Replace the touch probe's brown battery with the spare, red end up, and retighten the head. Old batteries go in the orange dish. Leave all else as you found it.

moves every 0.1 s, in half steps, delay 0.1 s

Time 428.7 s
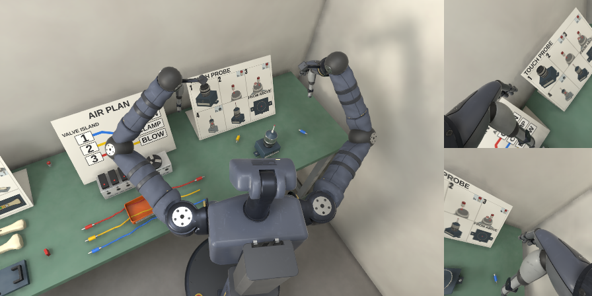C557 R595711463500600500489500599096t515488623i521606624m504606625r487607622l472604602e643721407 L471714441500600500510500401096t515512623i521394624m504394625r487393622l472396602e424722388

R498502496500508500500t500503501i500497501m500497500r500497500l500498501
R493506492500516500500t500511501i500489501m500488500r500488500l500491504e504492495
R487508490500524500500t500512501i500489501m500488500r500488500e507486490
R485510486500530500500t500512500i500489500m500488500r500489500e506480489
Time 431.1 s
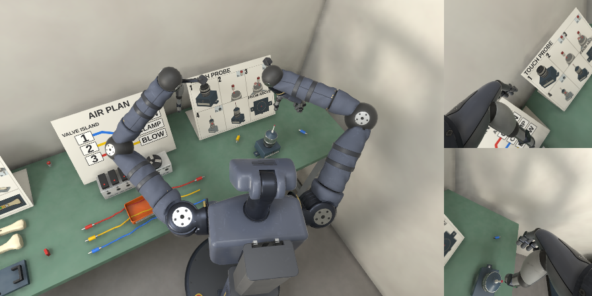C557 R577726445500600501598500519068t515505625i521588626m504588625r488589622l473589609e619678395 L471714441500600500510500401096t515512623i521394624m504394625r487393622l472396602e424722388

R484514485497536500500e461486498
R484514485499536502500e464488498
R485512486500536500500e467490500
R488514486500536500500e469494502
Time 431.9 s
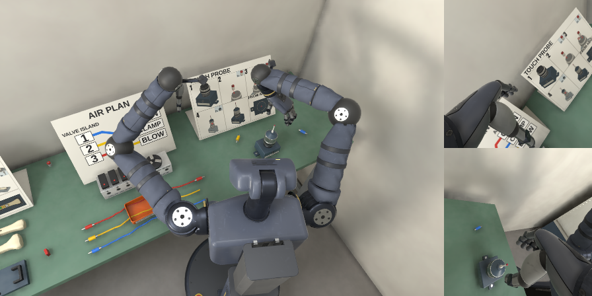C557 R570733439500600501593500463068t515505625i521588626m504588625r488589622l473589609e604674395 L471714441500600500510500401096t515512623i521394624m504394625r487393622l472396602e424722388

R493538492499536502500e491512516
R495546496499536502500
R498548499500536500500
R500550500500536500500e514532531
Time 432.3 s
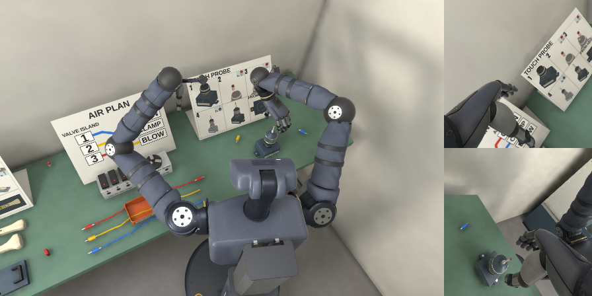C557 R569742438500600500579500438068t515505625i521588626m504588625r488589622l473589609e602677398 L471714441500600500510500401096t515512623i521394624m504394625r487393622l472396602e424722388

R500546500500534500500e518534529
R502542501499530502500
R500532500499522502500
R500520497500514500500
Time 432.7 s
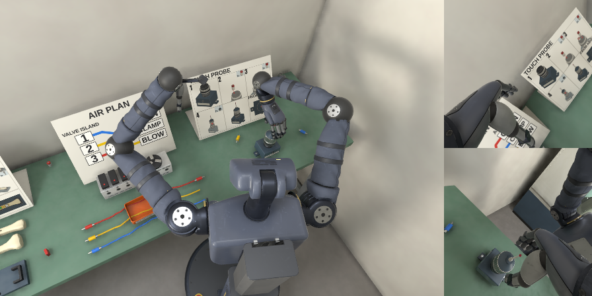C557 R569752438500600500561500421068t515505625i521588626m504588625r488589622l473589609e604683404 L471714442500600500510500401096t515512623i521394624m504394625r487393622l472396602e424722388

R501508498
hold
R500500500
hold
hold
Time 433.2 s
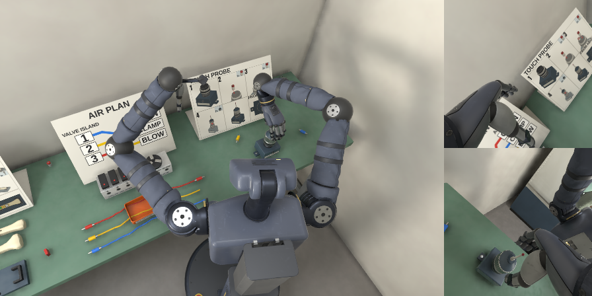C557 R569754438500600500558500418068t515505625i521588626m504588625r488589622l473589609e605684405 L471714441500600500510500401096t515512623i521394624m504394625r487393622l472396602e424722388

R500516500
R500530503t500503500i500498500m500496500r500496500l499498500
R500534503t500504500i500497500
R502532501i500497500m500497500
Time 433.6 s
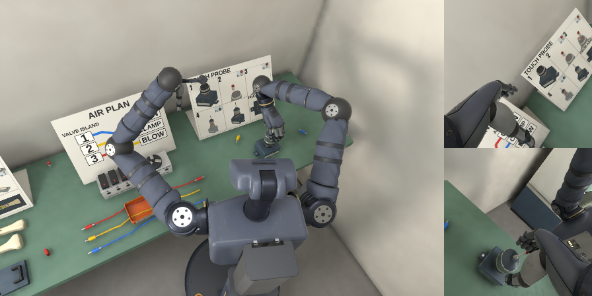C557 R569758438500600500558500418065t515507625i521587626m504586625r488587622l473586610e604686406 L471714441500600500510500401096t515512623i521394624m504394625r487393622l472396602e424722388

R500530500t500506500m500498500
R500524500t500501500m500500499
R500512500t500504500i500498500m500499500
R500504500t500498500i500499500m500501500
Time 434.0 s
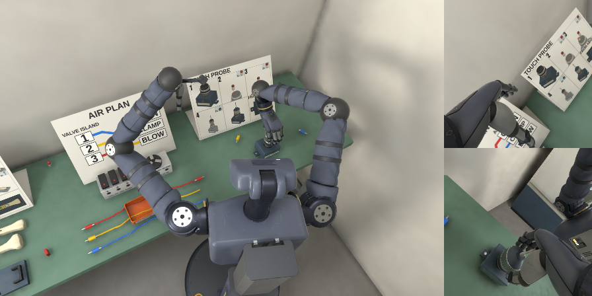C557 R569764438500600500558500418058t515511625i521585626m504584625r488585622l473584611e604688408 L471714441500600500510500401096t515512623i521394624m504394625r487393622l472396602e424722388

hold
Rt500507500i500493500m500492500r500492500l499499499
Rt500511500i500489500m500488500r500488500l499495498
Rt500502500i500496500m500496500r500495500l500497498
Rt500506499i500497499m500501499l500499498
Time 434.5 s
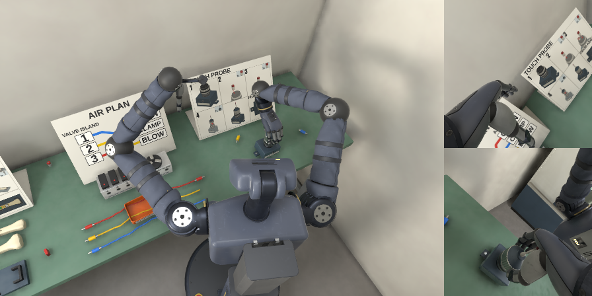C557 R569765438500600500558500418050t515515625i521581626m504579626r488578622l473581611e605689408 L471714441500600500510500401096t515512623i521394624m504394625r487393622l472396602e424722388

Rt501521496i500491499m500498499
Rt502533491i499484497m500493498
Rt502530492i499483497
Rt503532491i499478496m500487498r500496500l500496500
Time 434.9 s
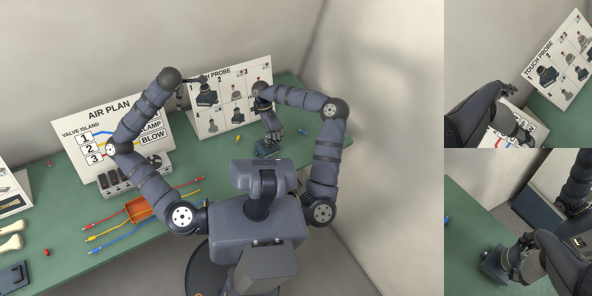C557 R569765438500600500558500418049t515517624i521581626m504580625r488578622l473580609e604689408 L471714442500600500510500401096t515512623i521394624m504394625r487393622l472396602e424722388

Ri500477496r500495500l500495500
Rt503532491
Rm501488497
hold
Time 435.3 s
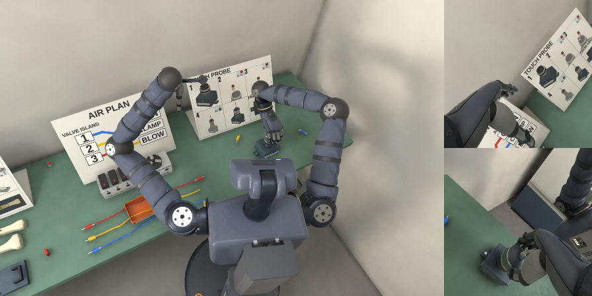C557 R569765438500600500558500418048t515517624i522580626m504579625r488573622l473575609e604689409 L471714441500600500510500401096t515512623i521394624m504394625r487393622l472396602e424722388

hold
R501498498
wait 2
R501498498500492500500
R501498498500476500500
R501498498500442500500
R503498500500410500500
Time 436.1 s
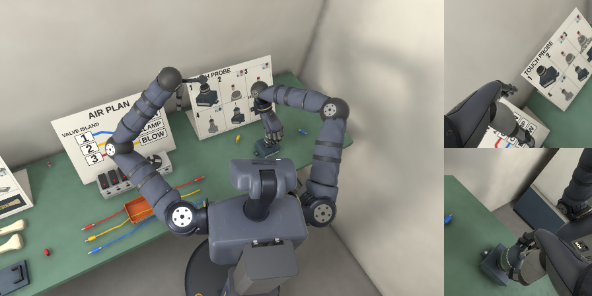C557 R569765438500600500564500423048t518517625i521581626m504578625r488573622l473575609e604688408 L471714441500600500510500401096t515512623i521394624m504394625r487393622l472396602e424722388

R503498500500396500500t497533490i500479496m501490498
R502498501502394501500e520480480
R502498501500394500500
R501498498501396498500
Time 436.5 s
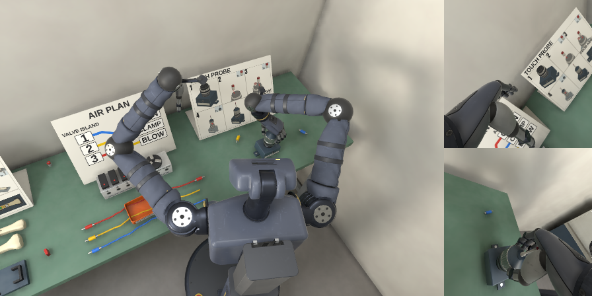C557 R569765438499600500599501487048t515517624i521580625m504579625r488573622l473575609e607685406 L471714441500600500510500401096t515512623i521394624m504394625r487393622l472396602e424722388

R501498498502396501500e558490473
R503498500502396501500t502532491
R503498500500396500500
R502498501500398500500e595522466
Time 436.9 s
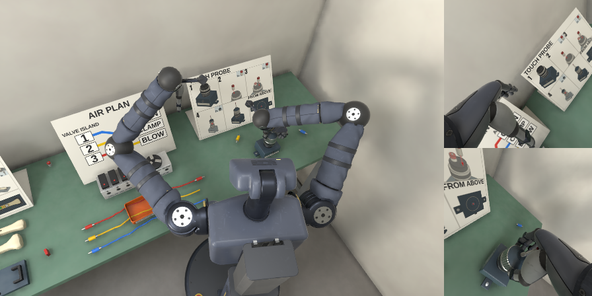C557 R569765438500600500578500563048t514517624i521580625m504579625r488573622l473575609e619684400 L471714441500600500510500401096t515512623i521394624m504394625r487393622l472396602e424722388

R502498501500398500500t502531492i499481497
R500498500500396500500
R502498501499400502500e601560455
R502498501500404503500
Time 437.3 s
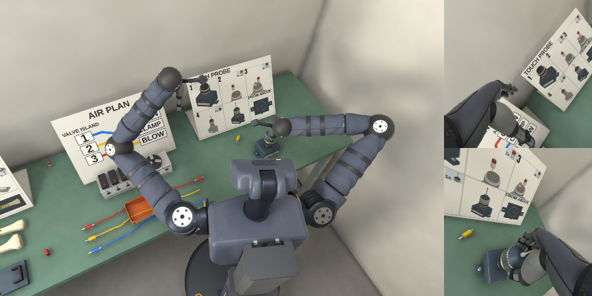C557 R569765437501600500509500600048t514517624i521580625m504579626r488573622l473575609e641692393 L471714441500600500510500401096t515512623i521394624m504394625r487393622l472396602e424722388

R500498500502410501500
R500498500500418500500
R500498500500428500500e532550491
R500498500499448502500
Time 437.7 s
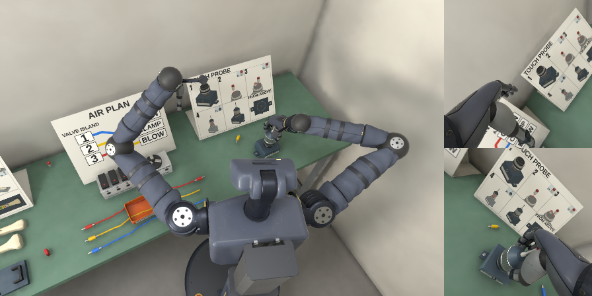C557 R569764437500600500444500583048t515517624i521580625m504579626r488573622l473575609e656705385 L471714441500600500510500401096t515512623i521394624m504394625r487393622l472396602e424722388

R500498500499470502500t502521496i500487498m501493498
Rt500505500i500497500m500498500
Rt500499500i500501500m500501500r500501500l500501500
Rt500498500i500503500m500503500r500503500l500503500
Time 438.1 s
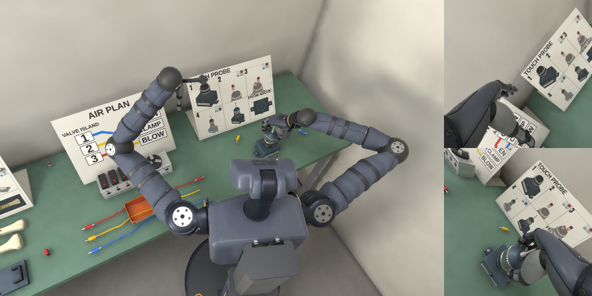C557 R569764438500600500424500565049t515516625i521580626m504579625r488573622l473575609e659710385 L471714441500600500510500401096t515512623i521394624m504394625r487393622l472396602e424722388

Rt500498500i500504500m500504500r500504500l500504500
R500500500t500495500i500504500m500504500r500507500l500506500
Ri500502500m500501500r500507500l500506500
Rt500498500i500498500l500505500
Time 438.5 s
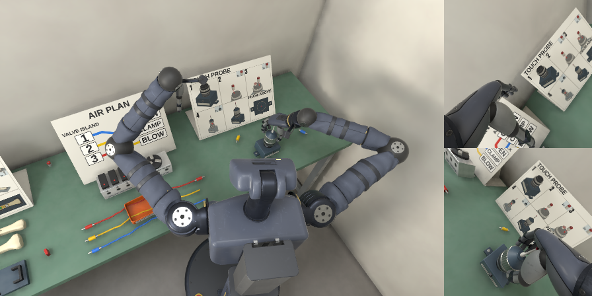C557 R569764438500600500424500565059t515511625i521585626m504584626r488579622l472581609e659710385 L471714441500600500510500401096t515512623i521394624m504394625r487393622l472396602e424722388

Rt500501500i500497500l500503500
hold
hold
R500500500500510500500
R500500500500522500500
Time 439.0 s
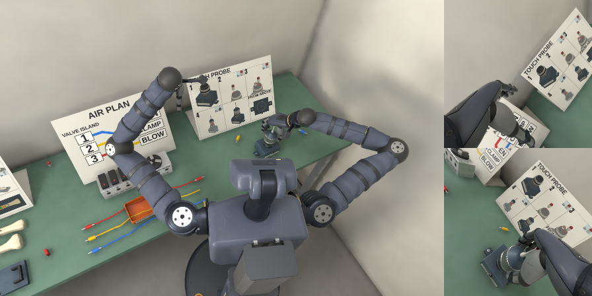C557 R569764438500600500424500565057t515511625i521583626m504583626r487582622l472585609e659710385 L471714441500600500510500401096t515512623i521394624m504394625r487393622l472396602e424722388

R500500497501546498500
R498500499501570498500e478474516
R497498500500582500500
R498500499500588500500m500499500e442448534
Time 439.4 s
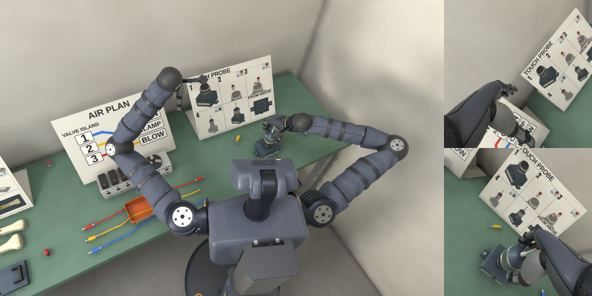C557 R569764437500600500451500587057t515511625i521583626m504583626r488582622l472585609e656706387 L471714441500600500510500401096t515512623i521394624m504394625r487393622l472396602e424722388

R500498500500594500500
R499500502500600500500e406438545
R497500500500604500500
R497498500498606499500
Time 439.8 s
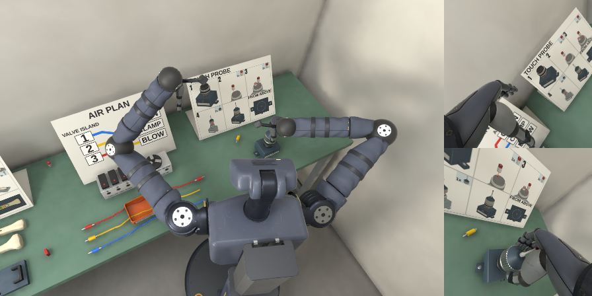C557 R569764438499600500520500598057t515511625i521583626m504582626r488582622l472585609e641694395 L471714441500600500510500401096t515512623i521394624m504394625r487393622l472396602e424722388

R500500500498606499500e398470539
R500500500498604499500
R498500499498604499500
R500502500498604499500e434502525
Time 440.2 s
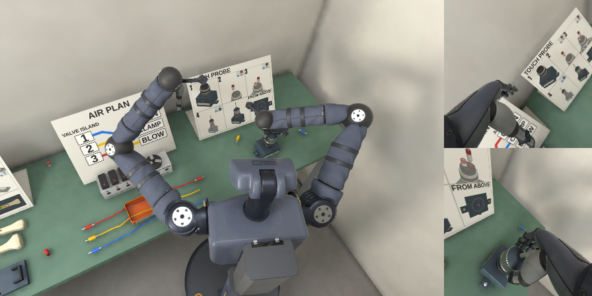C557 R569764438499600501585500553057t515511625i521583626m504582626r488582622l472585609e620688403 L471714441500600500510500401096t515512623i521394624m504394625r487393622l472396602e424722388

R500502500498604499500
R500498500500604500500
R500500500499604502500e478516516
R502500501499604502500
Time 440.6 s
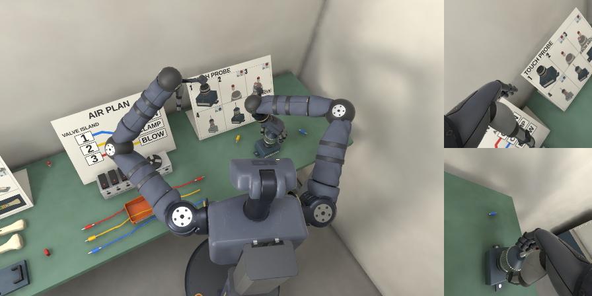C557 R569764438500600501597500476057t515511625i521583626m504582626r488582622l472585609e609690409 L471714441500600500510500401096t515512623i521394624m504394625r487393622l472396602e424722388

R502500501500592500500
R502500501500562500500
R500500500500528500500t500505500i500494500m500494500r500494500l500495500
R498500499500500500500t500511500i500489500r500490500l500490500
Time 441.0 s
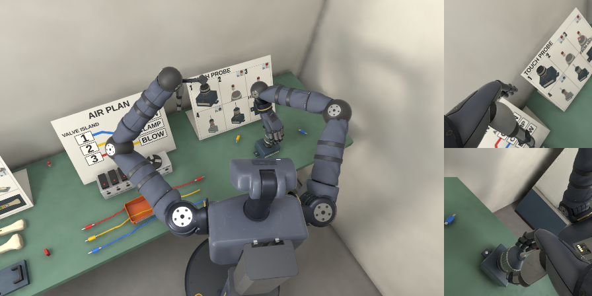C557 R569764438500600500561500421057t515511625i521583626m504582626r488582622l472585609e609693411 L471714442500600500510500401096t515512623i521394624m504394625r487393622l472396602e424722388

R500500500500472500500i500498500m500494500r500495500
R500500500500434500500t500505499i500498499m501498499r500498500l500498500
R498500499500406500500t501514498i500493499m501496499
R498500499500398500500t501522495i499488498m501494498
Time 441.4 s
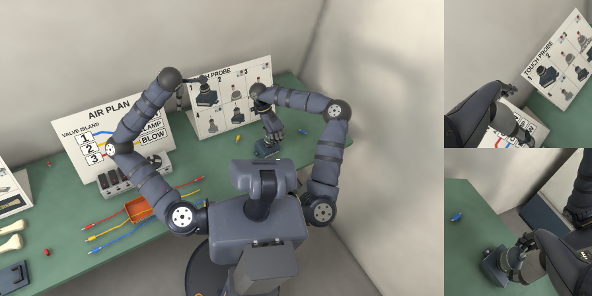C557 R569764438500600500577500436051t515514625i521580626m503579626r488575622l472576610e608692410 L471714441500600500510500401096t515512623i521394624m504394625r487393622l472396602e424722388

R501498498500396500500i499487498m500493498
R501498498500396500500t500523495i499485498m500490498r500497500l500497500e533484480
R501498498500396500500
R501498498500398500500
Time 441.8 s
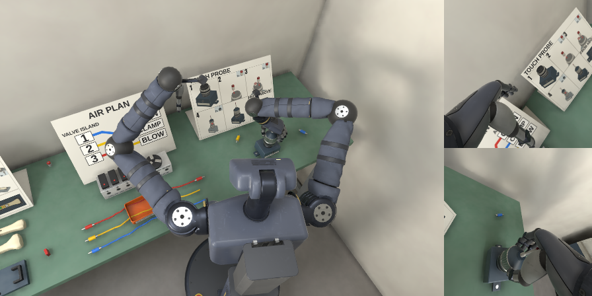C557 R569764438500600500599500511049t516516624i521580625m503579625r488574622l472576610e613690408 L471714441500600500510500401096t515512623i521394624m504394625r487393622l472396602e424722388

R501498498500398500500e572502471
R501498498500396500500
R501498498500396500500
R503498500499398502500e601538455
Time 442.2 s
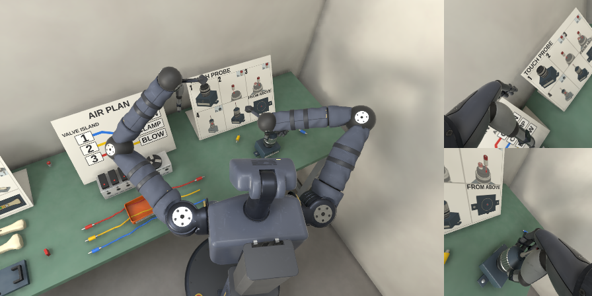C557 R569764438500600500561500579048t515516624i521580625m503579625r488572622l472574610e628691402 L471714441500600500510500401096t515512623i521394624m504394625r487393622l472396602e424722388

R503500500499398502500
R501500498500398503500
R503500500500402503500e579560451
R503500500499410502500
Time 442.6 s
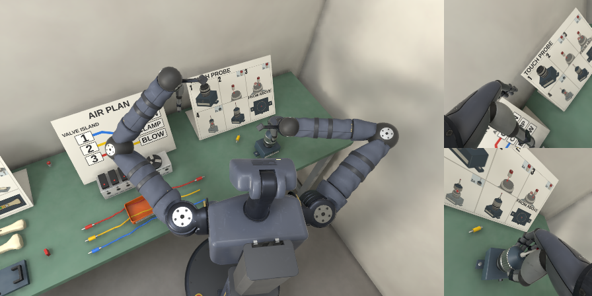C557 R569764437500600500486500599048t515516624i521580625m503579626r488572622l472574610e650702392 L471714441500600500510500401096t515512623i521394624m504394625r487393622l472396602e424722388

R500498500499418502500
R502498501499434502500
R502500501499458502500
R500500500500478500500t500511498i500492499m501495499
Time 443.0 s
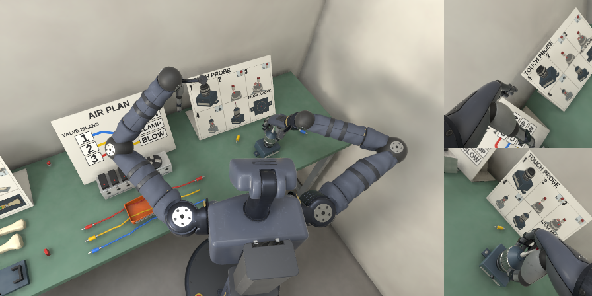C557 R569764437500600500431500573048t515516624i521580625m503579626r488572622l472574610e659712386 L471714441500600500510500401096t515512623i521394624m504394625r487393622l472396602e424722388

Rt499500500i499500500m499500500
R500500500499498502500t500499500i500501500m500502500r500502500l500502500
Rt500498500i500503500m500503500r500503500l500503500
Rt500497500i500503500m500504500r500504500l500504500
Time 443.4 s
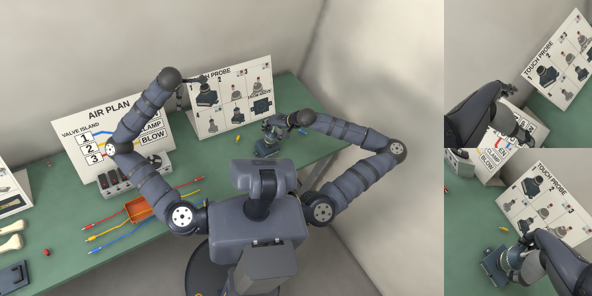C557 R569764438500600500424500565052t515514624i521581625m502580626r488573622l472574610e660713386 L471714441500600500510500401096t515512623i521394624m504394625r487393622l472396602e424722388

Rr500503500l500503500
R500500500t500497500i500501500m500501500r500505500l500505500
R500500500498504499500t500499500i500499500m501499500r500507500l500506500
R500500500500514500500l500505500
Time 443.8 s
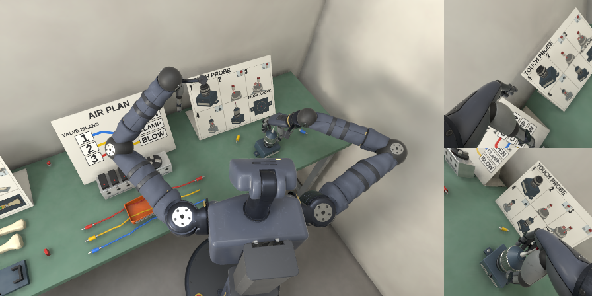C557 R569764438500600500424500565058t515511624i521584625m503584626r487577622l472579610e660713386 L471714441500600500510500401096t515512623i521394624m504394625r487393622l472396602e424722388

R500500500500534500500t500501500
R501500498500560500500e481466506
R498498499501576498500e468460519
R496498499501586498500
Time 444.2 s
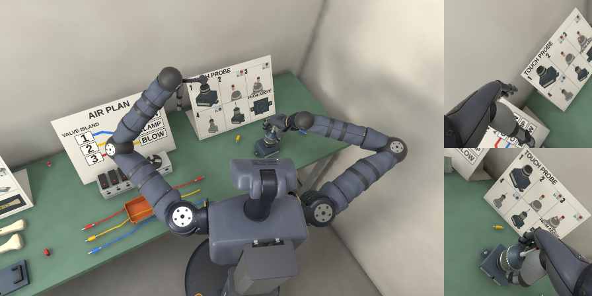C557 R570764438500600499444500583057t515511624i521583625m504583626r487583622l472584610e658709387 L471714441500600500510500401096t515512623i521394624m504394625r487393622l472396602e424722388

R497500500500596500500i500499500
R499500502500602500500e416440549
R498500499500604500500
R498498499498604499500e395450547
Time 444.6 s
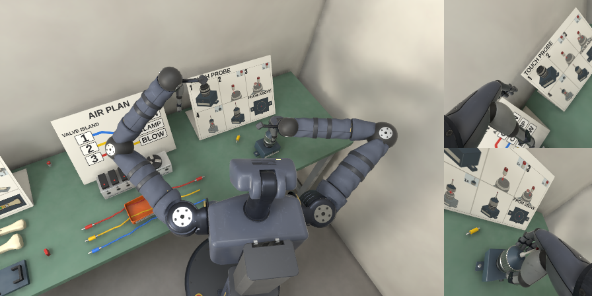C557 R569764438499600500512500599056t515511624i521582625m504583626r487583622l472584610e644699395 L471714441500600500510500401096t515512623i521394624m504394625r487393622l472396602e424722388

R497500500498604499500
R499500502498606499500
R500502500498606499500e417490531
R500502500498604499500
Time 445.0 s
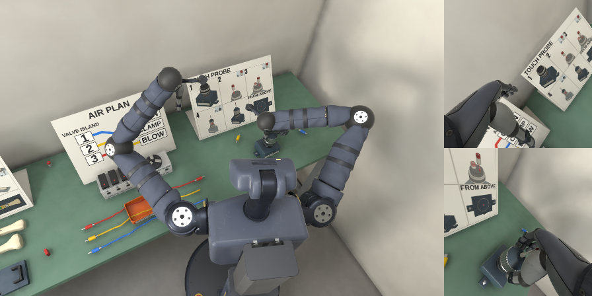C557 R569764438499600501580500560056t515511624i521582625m504583626r487583622l472584610e623691405 L471714441500600500510500401096t515512623i521394624m504394625r487393622l472396602e424722388

R498500499498604499500
R500500500498604499500e460510520
R502500501499604502500
R500500500499604502500
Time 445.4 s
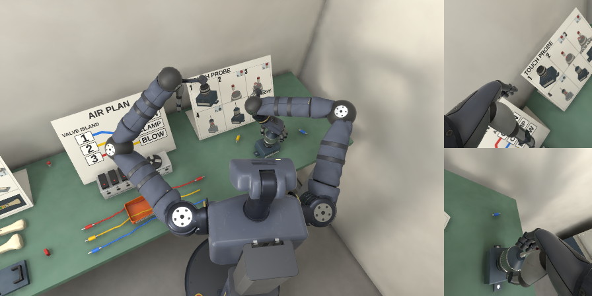C557 R569764438500600500599500483056t515511624i521582625m504583626r487583622l472584610e611692410 L471714441500600500510500401096t515512623i521394624m504394625r487393622l472396602e424722388

R500500500500600500500e498514509
R502500501500574500500
R502500501500540500500t500503500i500497500m500497500r500498500l500499500
R500500500500510500500t500510500i500499500m500489500r500489500l500491500
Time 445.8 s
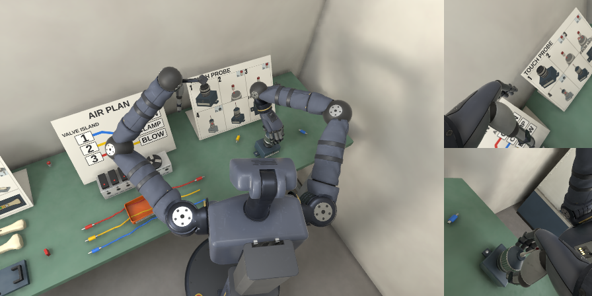C557 R569764438500600500564500423056t515511624i521582625m504583626r487583622l472584610e610695412 L471714442500600500510500401096t515512623i521394624m504394625r487393622l472396602e424722388

R498500499500486500500t500506500i500497500m500498500r500494500l500494499
R498500499500450500500t500512499i500493500m501499499
R498500499500416500500t500520496i500488499m501497498e493486492
R501500498500400500500t500521495m501495498
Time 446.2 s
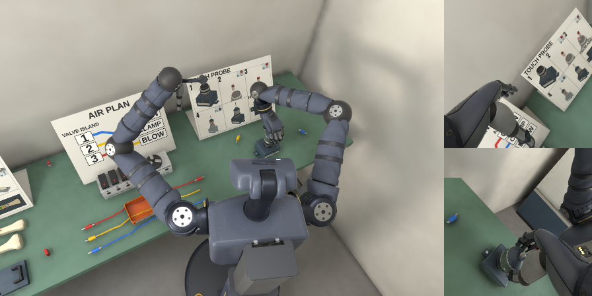C557 R569764438500600500572500431051t516515625i521581626m504580626r487576622l472578609e610695412 L471714441500600500510500401096t515512623i521394624m504394625r487393622l472396602e424722388

R501500498500396500500t501523495i499485498m500492498r500497500l500498500
R501498498500396500500e529484482
R501498498500396500500t501522496m500492499
R501498498500396500500i500485498
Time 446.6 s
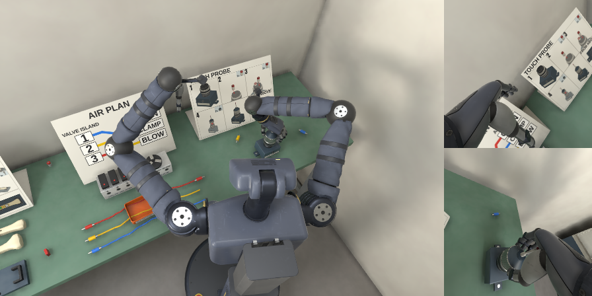C557 R569764438500600500600500503049t516516624i521581626m504580625r487574622l472576609e613692409 L471714441500600500510500401096t515512623i521394624m504394625r487393622l472396602e424722388

R503498500502396501500e570498470
R503500500502396501500
R503500500500398500500
R503498500500398500500e597534457
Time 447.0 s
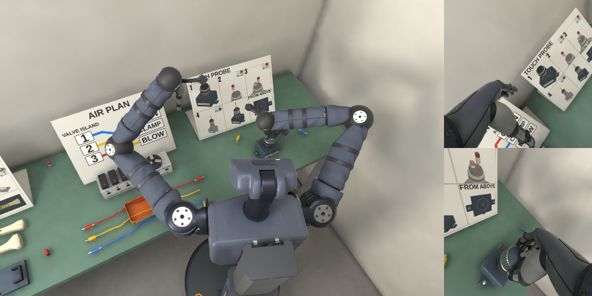C557 R569764438500600500567500574049t516516624i521580626m503579625r487574622l472576609e627692403 L471714441500600500510500401096t515512623i521394624m504394625r487393622l472396602e424722388

R503500500499396502500
R503500500499398502500
R502500501500400500500e581558451
R500500500500406500500
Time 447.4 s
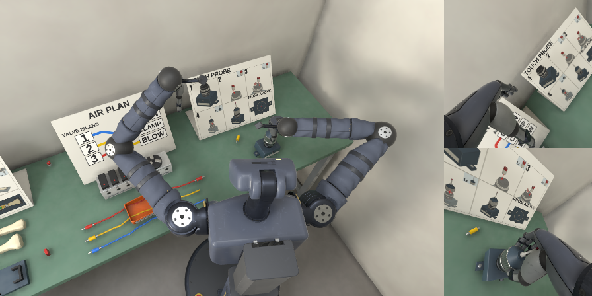C557 R569764437500600500494500600048t516516624i521580626m504579625r487574622l472576609e649702393 L471714441500600500510500401096t515512623i521394624m504394625r487393622l472396602e424722388

R500500500499414502500
R502500501499424502500
R502500501499448502500
R500500500499472502500t500515498i500491499m501495499
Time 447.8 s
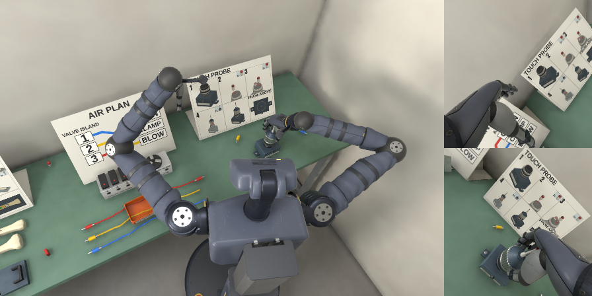C557 R569764437500600500434500575048t516516624i521580626m503579625r487574622l472576609e659713387 L471714441500600500510500401096t515512623i521394624m504394625r487393622l472396602e424722388

R500500500500488500500t500504500i500498500m500499500
R500500500500496500500t500499500i500501500m500501500r500501500l500501500
Rt500498500i500502500m500503500r500503500l500503500
R500500500t500497500i500503500m500504500r500504500l500504500
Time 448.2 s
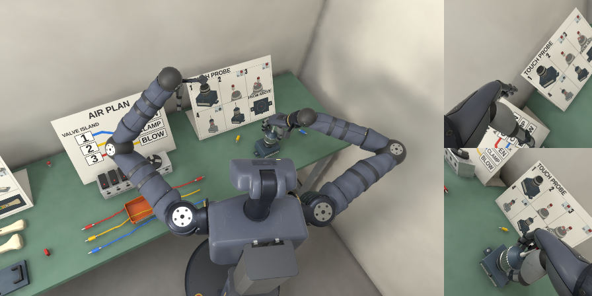C557 R569764438500600500424500565051t516515625i521581626m504580626r487574622l472576609e660714386 L471714441500600500510500401096t515512623i521394624m504394625r487393622l472396602e424722388

Ri500503500
Rt500498500i500501500m500501500r500503500l500503500
R500500500500502500500i500498500m500499500r500506500l501504500
R500500500500512500500t499499500i500498500e497488498
